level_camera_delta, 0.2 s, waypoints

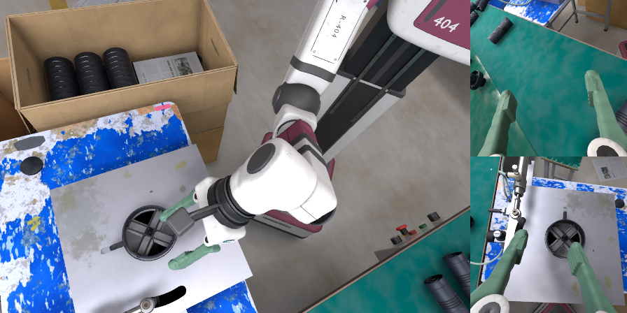R -21 461 72, -57 79 -24, -28 10 96, 60. L 590 562 -120, -78 62 -2, 16 22 96, 100. Camera 749, 14 89 43, 99 -15 0

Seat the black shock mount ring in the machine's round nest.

done
